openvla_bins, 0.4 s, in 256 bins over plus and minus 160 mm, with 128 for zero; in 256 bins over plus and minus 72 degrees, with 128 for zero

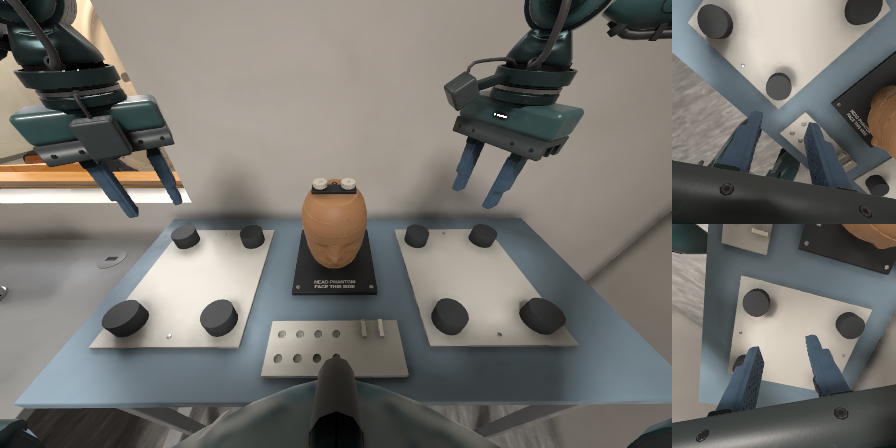R 209 -50 334, -1 76 65, -47 -58 67, 42. L -252 -32 309, 0 76 65, 83 -36 42, 42. Base. Head 0 40. Camera 460, 0 -76 -65

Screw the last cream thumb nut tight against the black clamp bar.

155 139 113 128 121 122 98 128 128 128 128 128 128 97 128 128 128 128 128
